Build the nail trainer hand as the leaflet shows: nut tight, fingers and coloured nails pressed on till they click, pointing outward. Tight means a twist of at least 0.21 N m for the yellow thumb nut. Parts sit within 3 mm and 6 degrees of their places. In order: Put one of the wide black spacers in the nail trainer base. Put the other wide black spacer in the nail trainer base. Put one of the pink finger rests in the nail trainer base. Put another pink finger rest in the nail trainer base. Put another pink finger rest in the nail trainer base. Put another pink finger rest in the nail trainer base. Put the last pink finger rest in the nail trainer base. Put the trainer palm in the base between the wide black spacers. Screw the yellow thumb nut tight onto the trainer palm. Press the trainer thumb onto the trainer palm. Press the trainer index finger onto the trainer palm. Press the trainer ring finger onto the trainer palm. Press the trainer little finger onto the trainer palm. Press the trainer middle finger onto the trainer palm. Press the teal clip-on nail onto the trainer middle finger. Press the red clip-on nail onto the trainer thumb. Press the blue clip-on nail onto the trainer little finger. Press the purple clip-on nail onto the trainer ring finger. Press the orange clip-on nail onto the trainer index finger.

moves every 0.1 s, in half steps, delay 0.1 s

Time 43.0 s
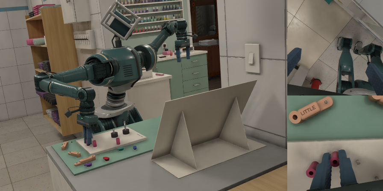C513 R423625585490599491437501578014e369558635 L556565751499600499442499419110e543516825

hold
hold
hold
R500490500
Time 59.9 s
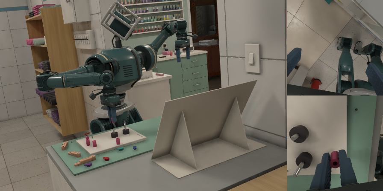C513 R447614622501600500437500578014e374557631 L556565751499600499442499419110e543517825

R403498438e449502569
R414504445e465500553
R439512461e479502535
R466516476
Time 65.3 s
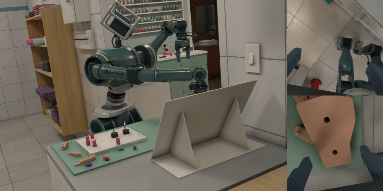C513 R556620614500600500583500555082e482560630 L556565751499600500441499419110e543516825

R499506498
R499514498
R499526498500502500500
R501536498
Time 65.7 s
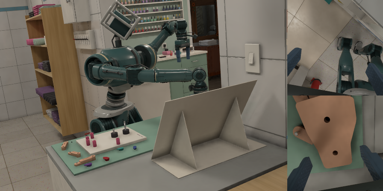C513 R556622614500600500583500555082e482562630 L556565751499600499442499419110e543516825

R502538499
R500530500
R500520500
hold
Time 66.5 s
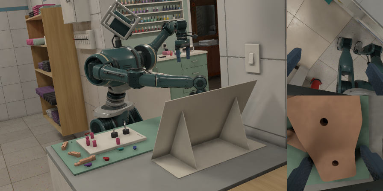C513 R556629614500600500584500555075e483565631 L556565751499600499442499419110e543516825

R500500500500500500460
R500500500500500500490
R500500500502500499490
R500500500502500499490
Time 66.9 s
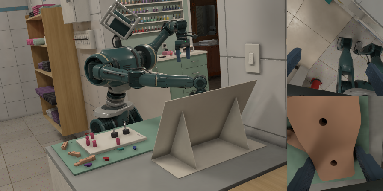C513 R556629614500600500584500555066e483565631 L556565751499600499441499419110e543516825

R500502500500500500500
hold
hold
hold
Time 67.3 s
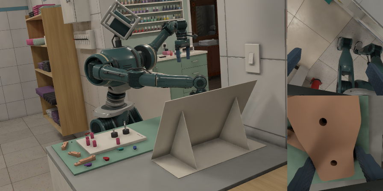C513 R556629614500600499584500555066e483565631 L556565751499600499442499419110e543516825

hold
R498484501
R492466500500496500500
R465446493500482500500
R433440490502468499500
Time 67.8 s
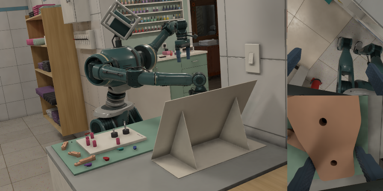C513 R554625614500600499582500557066e482563630 L556565751499600500441499419110e543516825

R404446485502456499500
R385458483501448502500e383472433
R379464482501444502500e383476448
R379464482502444501500e383480460
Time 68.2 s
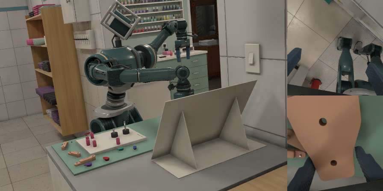C513 R530613610501600499553501585066e454556612 L556565751499600499442499419110e543516825

R379466484502444501500
R379466482501442502500
R377474483501442502500
R377480483501442502500
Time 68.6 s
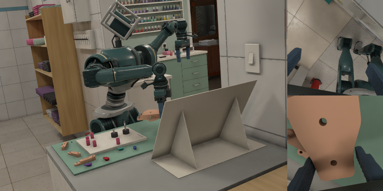C513 R504607606501600499513501599066e428554608 L556565751499600499441499419110e543516825

R377486483501442504500
R376490481501440504500
R381494482501444502500
R392498485501450502500
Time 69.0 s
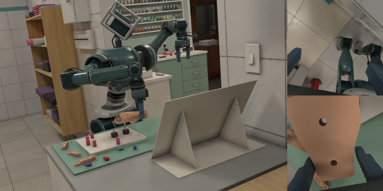C513 R478605602501600500471501596066e403555612 L556565751499600499442499419110e543516825

R420508489501462502500
R455514494501478502500
R481510497
R496502499501498502500
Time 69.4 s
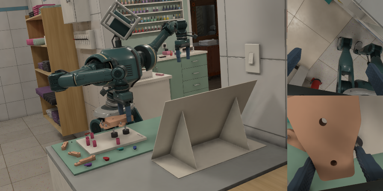C513 R466607600500600500453500588066e392556617 L556565751499600499442499419110e543516825

hold
hold
R499500511
R496502524
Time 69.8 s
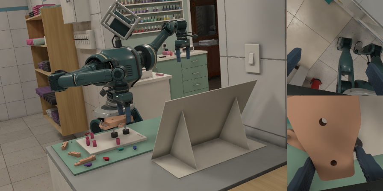C513 R466607601500600500453500588066e392556617 L556565751499600500442499419110e543516825

R493502541499498498500
R492502552
R492502546
R494504531
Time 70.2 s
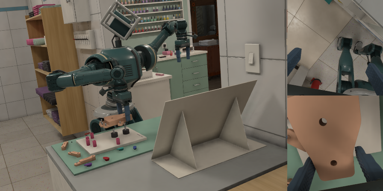C513 R464608610501600500452501588066e389557619 L556565751499600499441499419110e543516825

R498508515
R499512504
R500514500
R500512500
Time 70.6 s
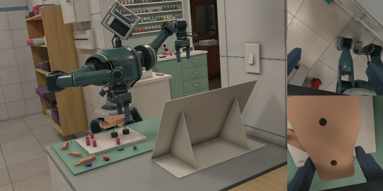C513 R464610612501600501452500588066e388557619 L556565751499600500442499419110e543516825

R500506500
hold
hold
R500512500
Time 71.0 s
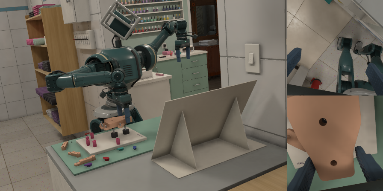C513 R464611612501600500452500588066e388557619 L556565751499600500441499419110e543516825

R500526500
R500534500
R499536498
R500532500
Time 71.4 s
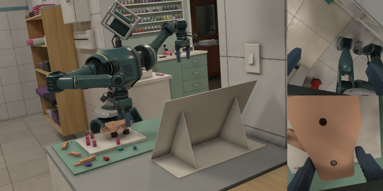C513 R464618612501600501452500588066e388558619 L556565751499600499441499419110e543516825

R500522500
hold
hold
hold
R500502500499500498510
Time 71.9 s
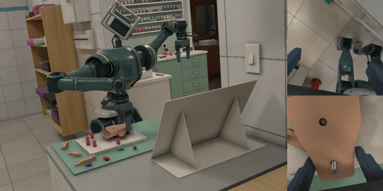C513 R464621612501600500452500588066e389558619 L556565751499600499442499419110e543516825

hold
hold
hold
R500492500
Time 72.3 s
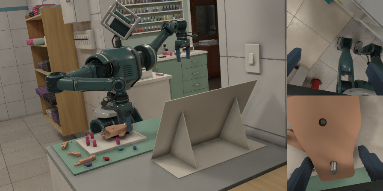C513 R464621612502600500452501588076e388558619 L556565751499600499441499419110e543516825

R500476500
R501454502
R503436503501498502500
R525440514501478502500
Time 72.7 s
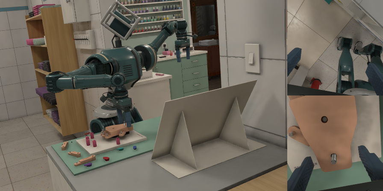C513 R464612613501600500451501587076e388557619 L556565751499600499442499419110e543516825

R563464532500448500500
R595488548501426502500e596488456 Le501500502
R607506555501418502500e617488457
R609514556500414500470e621494466
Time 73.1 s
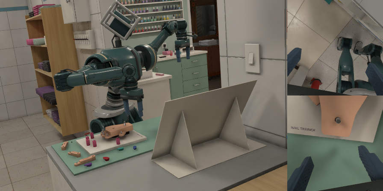C513 R482608622501600500416500554076e407555611 L556565751499600500442499419110e543516825

R608520557500414500500e625500477
R609518556500414500500e625500487
R609518556500416500500
R608518559500414500500
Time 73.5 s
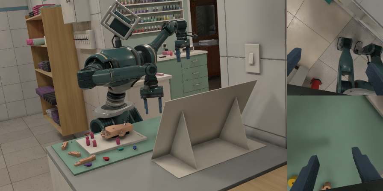C513 R502612633500600501400500500051e428555608 L556565751499600500442499419110e543516825

R608518559499414498500
R605518555499416498500
R600522551500422500500
R580524542500436500500
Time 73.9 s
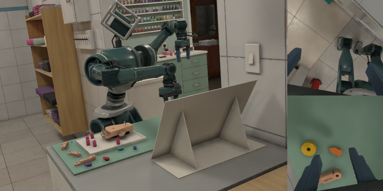C513 R526616646499600500420500440046e454557613 L556565751500600500441499419110e543516825

R551524525499460498500
R526518511499478498500
R509508504
hold
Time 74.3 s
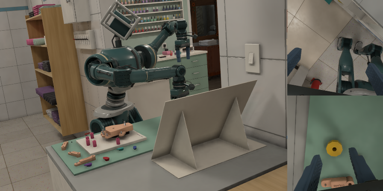C513 R535620651499600500440499420046e468560619 L556565751499600500441499419110e543516825

hold
R500510500
R500520500
R500532500500502500500
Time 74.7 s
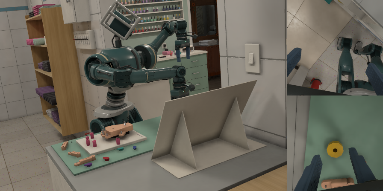C513 R535622651500600500439500421046e468561619 L556565751499600499441499419110e543516825

R502538499
R500534500
R500524500
R499512498
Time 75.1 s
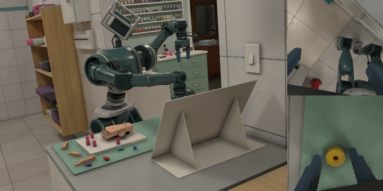C513 R535629651500600500439500421046e468564619 L556565751499600499442499419110e543516825

R500504500
hold
R500500500500500500460
R500500500500500500460
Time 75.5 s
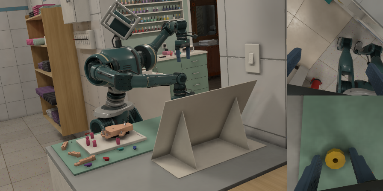C513 R535630651500600500439500421046e468564619 L556565751499600499442499419110e543516825

R500500500500500500460
R500500500500500500465
hold
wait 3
R500482500
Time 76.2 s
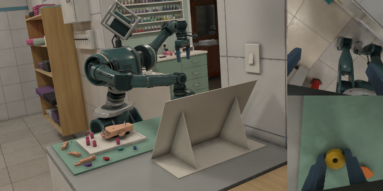C513 R535630651500600500439500421031e468564619 L556565751499600499442499419110e543516825

R493464498
R468448482500498500500
R438442464500494500500e434462465
R411448450502490499500
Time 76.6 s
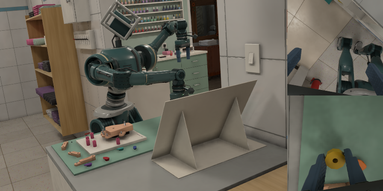C513 R533623649500600499439500421031e465561617 L556565751499600499442499419110e543516825

R396460442500490500500
R391468439501490502500
R391470437501488502500
R391470439501488502500
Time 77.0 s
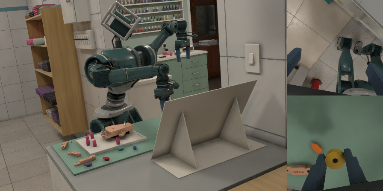C513 R509612636501600500446501416031e434555608 L556565751499600499441499419110e543516825

R391470437501490502500
R389468438499490502500
R389470440499490502500
R394476441501490502500
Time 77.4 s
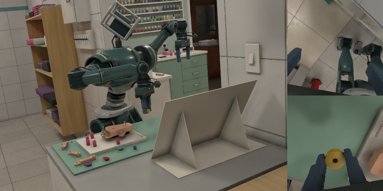C513 R486605622501600500453500412031e408555611 L556565751499600499441499419110e543516825

R401484445501490502500
R428498460501492502500
R457510475
R480512487498498501500
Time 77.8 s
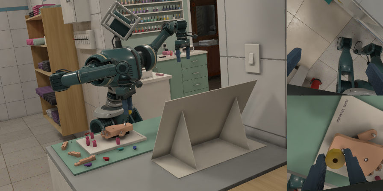C513 R468603612500600500459501409031e392556617 L556565751499600499442499419110e543516825

hold
hold
hold
R495510504
